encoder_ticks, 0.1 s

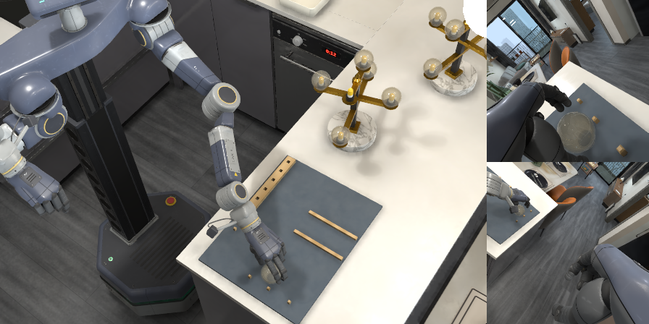R joints 91 90 -36 107 101 -105 12, 343 -374 411, 0 0 -100, 99 15 0, 24, tips 15 20 125, 15 74 126, 6 44 75, -10 40 66, -21 40 59. L joints -8 65 -72 33 18 -35 55, 730 -63 55, 29 -6 -95, -94 18 -30, 75, tips 15 -1 124, 24 -92 125, 7 -92 126, -10 -40 66, -21 -39 59. Torso joints 703. Base. Camera 1264 -625 1614, -43 41 -80, 76 65 -8
3079,3072,1643,3271,3195,851,2188,24,15,20,125,15,74,126,6,44,75,-10,40,66,-21,40,59,1954,2782,1233,2423,2252,1647,2677,75,15,-1,124,24,-92,125,7,-92,126,-10,-40,66,-21,-39,59,703,0,0,2048

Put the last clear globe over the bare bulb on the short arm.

3079,3072,1644,3272,3195,851,2189,24,16,20,124,14,74,126,6,44,75,-10,40,66,-21,40,59,1945,2776,1234,2405,2242,1662,2687,75,15,-1,124,24,-92,125,7,-92,126,-10,-40,66,-22,-39,59,703,0,0,2048
